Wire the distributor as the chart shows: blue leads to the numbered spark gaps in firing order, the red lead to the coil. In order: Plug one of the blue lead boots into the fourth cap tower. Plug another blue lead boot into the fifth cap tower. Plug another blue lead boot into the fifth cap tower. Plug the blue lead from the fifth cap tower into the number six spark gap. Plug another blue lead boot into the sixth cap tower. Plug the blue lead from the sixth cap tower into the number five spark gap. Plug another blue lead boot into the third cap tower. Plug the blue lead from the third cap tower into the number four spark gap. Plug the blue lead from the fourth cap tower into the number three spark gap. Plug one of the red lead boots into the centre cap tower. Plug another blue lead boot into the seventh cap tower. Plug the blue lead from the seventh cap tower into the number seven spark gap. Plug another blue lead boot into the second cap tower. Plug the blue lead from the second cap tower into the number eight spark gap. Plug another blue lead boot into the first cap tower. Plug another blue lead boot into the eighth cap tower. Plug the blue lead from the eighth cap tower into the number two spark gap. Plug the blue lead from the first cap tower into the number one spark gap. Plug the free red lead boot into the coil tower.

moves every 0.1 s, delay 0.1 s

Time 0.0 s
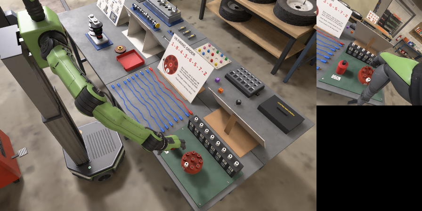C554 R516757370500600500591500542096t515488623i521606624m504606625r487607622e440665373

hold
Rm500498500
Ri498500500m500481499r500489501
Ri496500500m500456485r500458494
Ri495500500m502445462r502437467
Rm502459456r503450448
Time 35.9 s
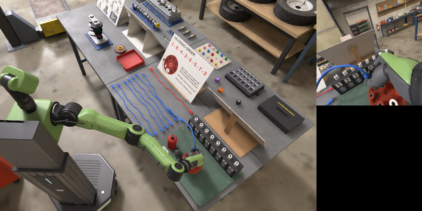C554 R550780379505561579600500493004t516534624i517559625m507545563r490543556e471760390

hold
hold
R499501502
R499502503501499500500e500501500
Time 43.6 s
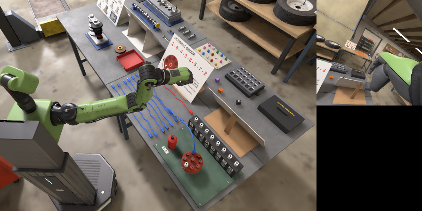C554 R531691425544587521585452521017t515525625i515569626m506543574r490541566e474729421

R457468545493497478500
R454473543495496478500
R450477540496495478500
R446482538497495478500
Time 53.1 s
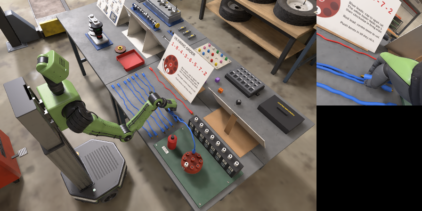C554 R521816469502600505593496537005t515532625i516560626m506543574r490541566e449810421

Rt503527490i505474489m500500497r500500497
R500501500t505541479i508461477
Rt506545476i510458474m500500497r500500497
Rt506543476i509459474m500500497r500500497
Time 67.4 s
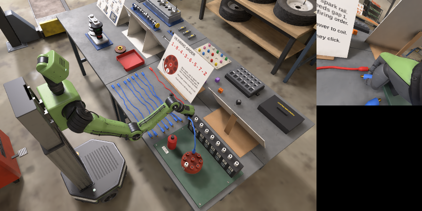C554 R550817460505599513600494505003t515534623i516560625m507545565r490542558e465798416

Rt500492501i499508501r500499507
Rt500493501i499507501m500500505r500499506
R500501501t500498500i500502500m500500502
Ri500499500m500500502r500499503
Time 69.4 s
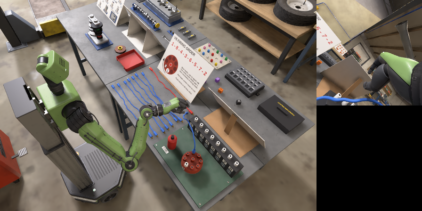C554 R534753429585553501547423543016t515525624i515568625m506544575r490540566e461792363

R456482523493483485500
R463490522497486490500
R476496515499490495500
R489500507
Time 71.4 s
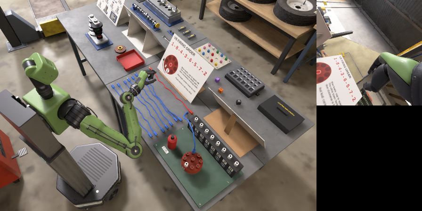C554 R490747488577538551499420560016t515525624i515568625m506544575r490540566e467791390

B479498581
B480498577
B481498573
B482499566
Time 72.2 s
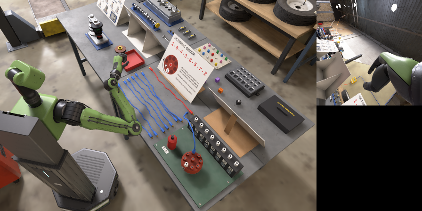C554 R449747518553538575478420556016t515525624i515568625m506544575r490540566e463791418

B496499517
R501500499 B496499507
B488499502
B473500501
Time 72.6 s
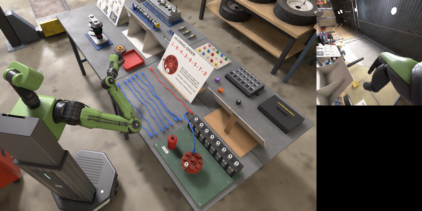C554 R444747521550539578475420555016t515525624i515568625m506544575r490540566e463790421

B458500501
B450500501
B453500502
B464500502
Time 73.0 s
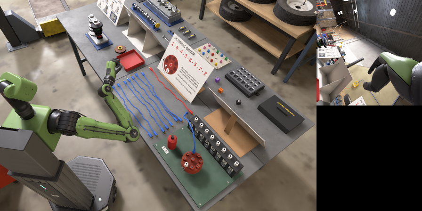C554 R440746503549538578475420555016t515525624i515568625m506544575r490540566e461790407

B481500501
hold
R501502504
hold
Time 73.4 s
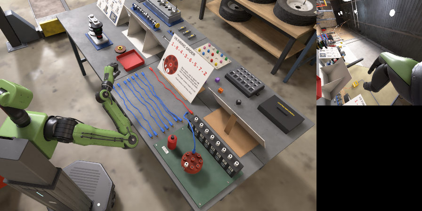C554 R439747497549539578475420555016t515525624i515568625m506544575r490540566e459789398

hold
hold
hold
hold
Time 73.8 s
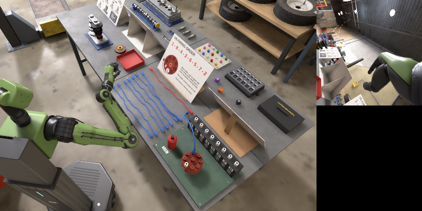C554 R439747497549538578475420555016t515525624i515568625m506544575r490540566e459789398

hold
hold
R509508497495504495500
R522517495489508491500
R538524494485514490500
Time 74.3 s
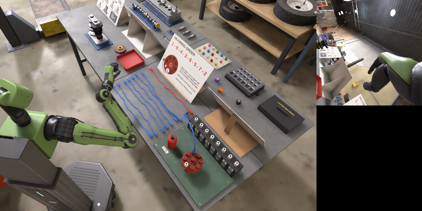C554 R440748497551539576474422557016t515525624i515568625m506544575r490540566e460789397

R551528494483518491500
R558531493482521494500
R560531492483522496500
R560530489484522498500
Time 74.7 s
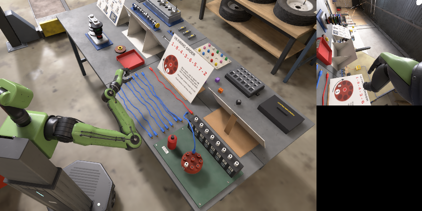C554 R461759494572547552482441579016t515525624i515568625m506544575r490540566e465780391

R560529487484521499500
R560529484485521500500
R560529481486521502500
R558528478487521503500
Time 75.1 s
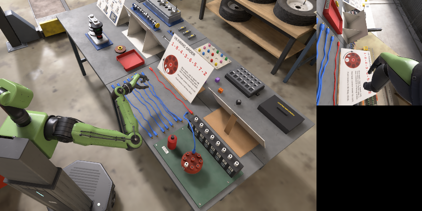C554 R490774486584554511511463592016t515525624i515568625m506544575r490540566e466778390

R557528475488521504500
R556528472488521505500
R556529469489521505500
R554530467490521506500
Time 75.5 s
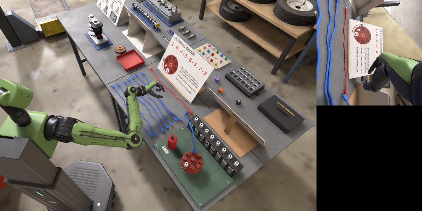C554 R510784476580557480537479591016t515525624i515568625m506544575r490540566e466779392

R551531464491520507500
R545532463492518507500
R538532464494516506500
R526532473497510504500
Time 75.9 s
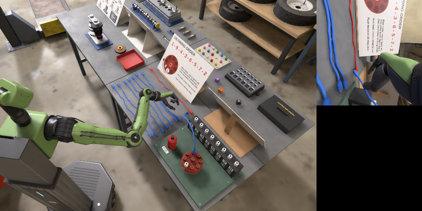C554 R533799458562559449565498576016t515525624i515568625m506544575r490540566e465780395

R515529484
R506519493
hold
hold
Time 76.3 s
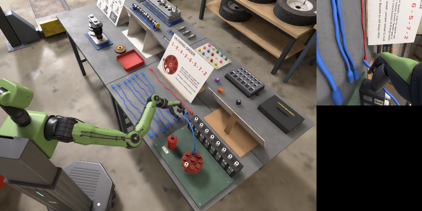C554 R539809452557560444569500572016t515525624i515568625m506544575r490540566e465781393

hold
hold
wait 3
R497505499501502501500
R494510498503504502500
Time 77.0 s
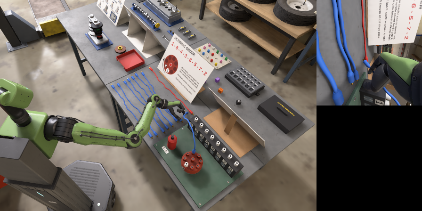C554 R539809452558560445569500572016t515525624i515568625m506544575r490540566e465781393

R493516498504505503500
R494518499504506504500
R496517500504506505500
R498513502504505504500i500502500
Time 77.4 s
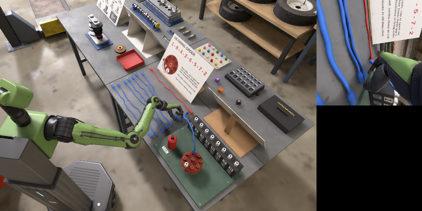C554 R536816451550566444575500567016t515525624i515568625m506544575r490540566e464783394

R501508503503503502500t502508499i501494499m500500499r500500499
R503505503502501501500t505515497i501487497m500500497r500500497
Rt507511498i501492498
R502504502t507510499i500494499m500500497r500500497
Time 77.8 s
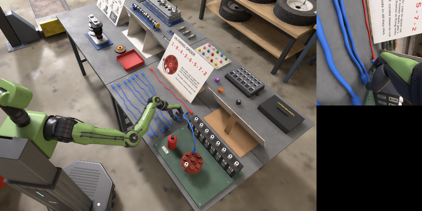C554 R536818452546569445577500564008t509529623i516561623m506544573r490540564e463784397

R501504501t507509498i500496499m500500497r500501498
Rt507511498i500494499
Rt507513497i501492498
Rt508514497i502491498r500500499
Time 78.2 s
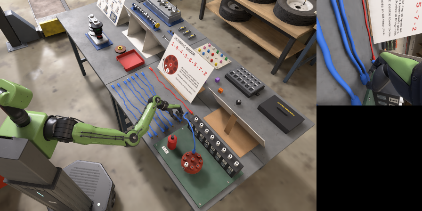C554 R536818452546570445577500564007t508530623i516560624m506544569r490541562e463784398

Rt508516497i502490497m500500499
Rt508518496i502489496
Rt508519495i502487495
Rt508520494i502485494m500500499r500500499
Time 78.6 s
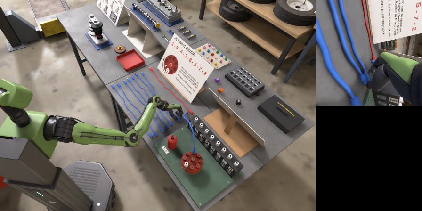C554 R536818452546570445577500564002t508534623i517558623m506544568r490541561e463784397

Ri502485494
Rt509517495i503483494
Rt509518494i503483493
Rt509520493i503481492m500500499
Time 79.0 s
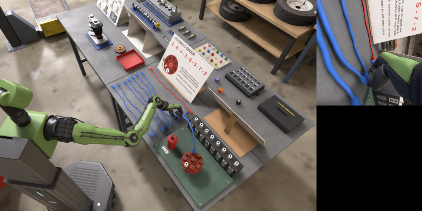C554 R536818452546570445577500564000t508535622i517558624m506544568r490541560e463784397

Rt509521492i503479491r500501499
Rt510522492
Rt510523491i504478490m500500499
Rt510524491i504476489
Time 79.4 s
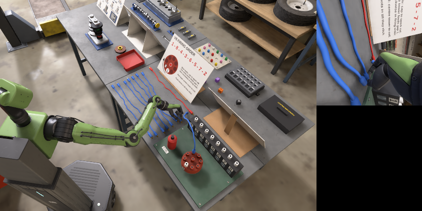C554 R536818452546570445577499564000t508536622i517557624m506544567r490542559e463784397

Rt510524490i503475487r500500499
Rt510526490i504474487
Rt511527489m500500499
Rt511527488i505473485
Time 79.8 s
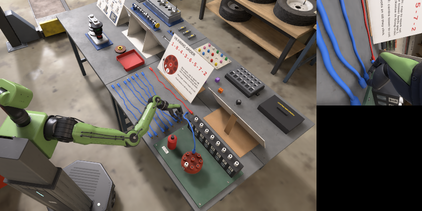C554 R536818452546570445577499564000t508537622i517557624m507544566r490542558e463784397

Rt511528487i505472484
hold
Rt511530486i506471484m500501499r500500499
Rt512531485i507470483
